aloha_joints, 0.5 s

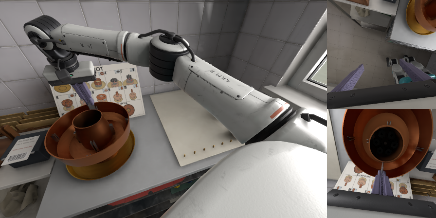R joints 101 5 -91 48 -94 91 63, 644 -84 1062, 23 -9 -97, 36 93 0, 2. L joints -12 125 34 121 -52 87 -136, 331 290 1129, 0 0 -100, 0 -100 0, 128. Torso joints 388. Base. Head -40 40. Camera 136 -54 1367, 59 -49 -64, -64 -77 0
[-0.212, 2.181, 0.594, 2.113, -0.899, 1.516, -2.368, 1.00, 1.766, 0.090, -1.595, 0.836, -1.646, 1.589, 1.106, 0.01, 0.388, 0.000, 0.000, 0.000, -0.690, 0.697]

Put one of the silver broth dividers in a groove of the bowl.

[-0.212, 2.181, 0.594, 2.113, -0.899, 1.516, -2.368, 1.00, 1.696, 0.114, -1.622, 0.893, -1.678, 1.521, 1.147, 0.00, 0.388, 0.000, 0.000, 0.000, -0.690, 0.697]
